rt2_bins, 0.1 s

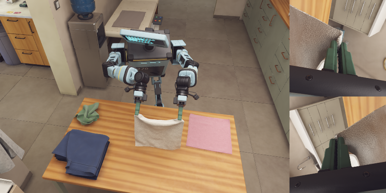R 765 -131 1114, 75 -20 -63, -60 17 -78, 3. L 825 107 1117, 76 -19 -62, 60 -16 79, 5. Base. Camera 1584 -149 2033, -72 6 -69, 8 100 0

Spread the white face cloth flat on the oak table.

0 128 128 128 127 128 128 255 128 128 128 128 128 128 239 128 128 128
